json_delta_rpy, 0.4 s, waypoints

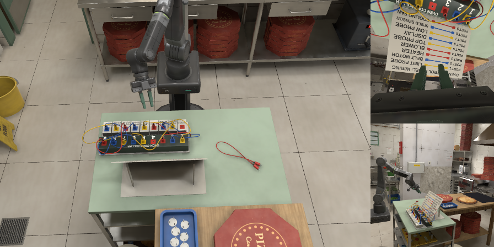R 516 -141 329, 65 17 -74, -35 93 -9, 25. Base. Camera 1490 17 1536, -58 1 -81, 3 100 -1

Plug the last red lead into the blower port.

{"arm": {"position": {"x": 34.1, "y": 136.9, "z": -60.9}, "rotation": {"roll": 3.6, "pitch": 11.1, "yaw": 13.6}}, "base": {"forward": 0.0, "left": -0.2, "turn_left": 0.0}}
